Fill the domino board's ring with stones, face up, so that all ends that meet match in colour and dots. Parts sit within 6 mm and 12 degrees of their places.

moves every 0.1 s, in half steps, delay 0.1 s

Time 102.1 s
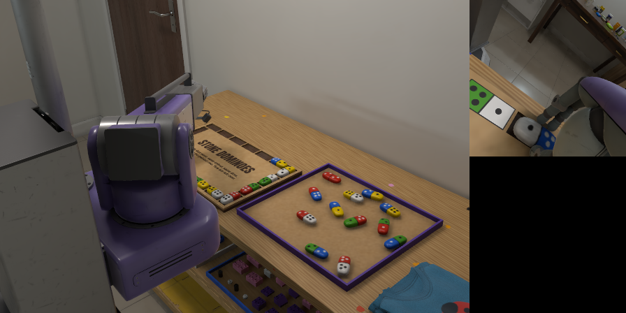C530 R437711623500600500418500443027t514525622i524566623m506567622r492529565l483531556e457654617

R516446495500514500500t501492500i500511500m500509500r500502509l500499508
R532448492500530500500t501490500i500512500m500511500l500500506
R550460488502548501500t500491500i499510500m500510500r499501504l500500506
R570478481502564501500t500495500r499501505l499502507
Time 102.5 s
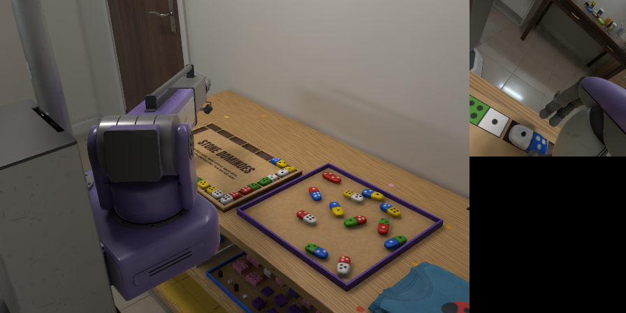C530 R440702622500600500412500452044t515517622i524577623m506576623r492530573l483531563e461646614

R583490477500576500500r499501503
R589498475500580500500r500501503
R590500474500580500500
R589500471500580500500
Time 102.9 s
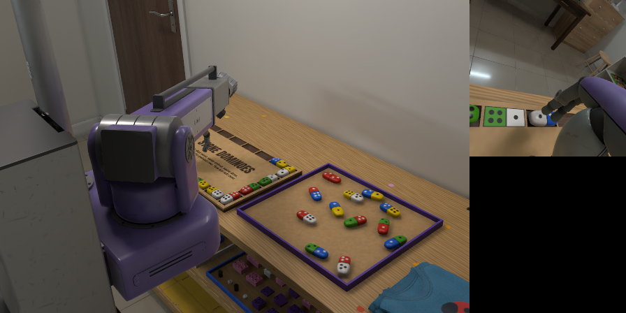C530 R456699618500600500400500503055t515512622i523583623m506582622r491531578l482532569e479644597

R588498468501580498500
R588498468501578498500
R587498466501578498500
R588500464501578498500
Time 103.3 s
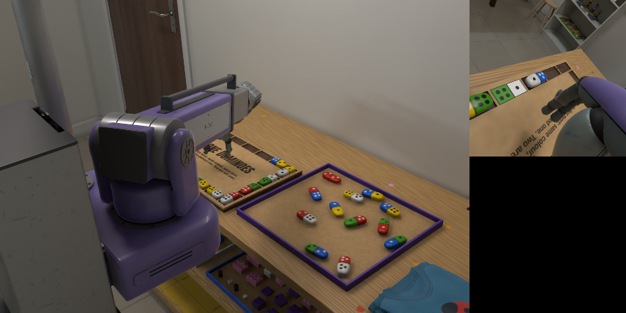C530 R473700613499600500414500551055t515512622i523583623m506582622r491531578l482532570e492643576

R587500461501578498500
R585498462501576498500
R585498457499578497500
R583500456499576497500
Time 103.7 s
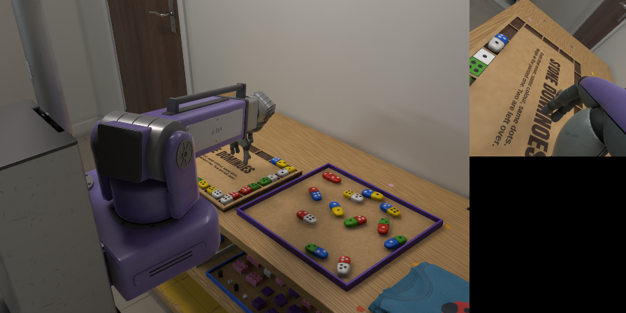C530 R493700605499600500461499592055t515512622i523583623m506582622r491531578l481532570e497643559

R584500455499578497500
R582500454499576497500
R580502453499576497500
R579506452499576497500
